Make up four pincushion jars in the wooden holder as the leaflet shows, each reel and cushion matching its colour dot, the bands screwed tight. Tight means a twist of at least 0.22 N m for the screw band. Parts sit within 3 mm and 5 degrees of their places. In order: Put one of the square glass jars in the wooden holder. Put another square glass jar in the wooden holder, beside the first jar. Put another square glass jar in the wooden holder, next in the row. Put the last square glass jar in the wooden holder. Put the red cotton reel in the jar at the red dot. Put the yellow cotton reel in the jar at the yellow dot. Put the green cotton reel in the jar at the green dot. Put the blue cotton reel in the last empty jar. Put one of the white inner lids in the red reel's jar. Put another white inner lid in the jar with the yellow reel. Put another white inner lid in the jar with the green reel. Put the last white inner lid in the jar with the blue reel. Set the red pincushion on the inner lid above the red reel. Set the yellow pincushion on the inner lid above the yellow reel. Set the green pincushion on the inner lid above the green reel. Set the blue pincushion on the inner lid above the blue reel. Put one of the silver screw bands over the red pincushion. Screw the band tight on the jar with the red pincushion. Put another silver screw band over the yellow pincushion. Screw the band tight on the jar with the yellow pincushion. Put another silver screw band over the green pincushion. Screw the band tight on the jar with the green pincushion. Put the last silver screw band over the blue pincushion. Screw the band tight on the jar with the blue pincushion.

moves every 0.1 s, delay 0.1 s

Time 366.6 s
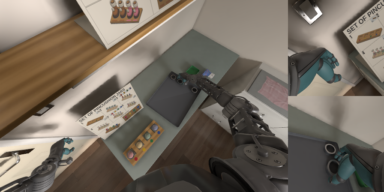C569 R595711371500600500471500596066t515506624i524587625m506587625r490540566e617613274 L392664233500600500558500418029t515475624i524431625m506431626r490460566e378537180 E481569

R501502500
hold
Rt500506500i500495500m500495500
hold
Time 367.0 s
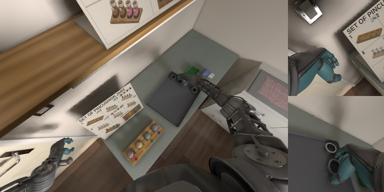C569 R595712371500600500471500596066t515506624i524587625m506587625r490540566e616614274 L392664233500600500558500418029t515475624i524431625m506431626r490460566e378537180 E481569

Ri500495500m500495500
Rt500504500i500495500m500495500
Rt500504500i500495500m500495500
Rt500504500i500495500m500495500
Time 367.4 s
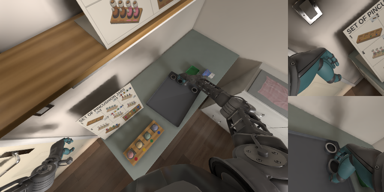C569 R595712371500600500471500596054t515512624i524581625m506581626r490540566e616614274 L392664233500600500558500418029t515475624i524431625m506431626r490460566e378537180 E481569

Rt500502500i500499500m500499500
Rt501508500i500498500m500497499r500500499
Rt501514498i499495499m500495498r500500497
Rt501515498i499494499m500493498
Rt501515498i499492499m500491498r500500497
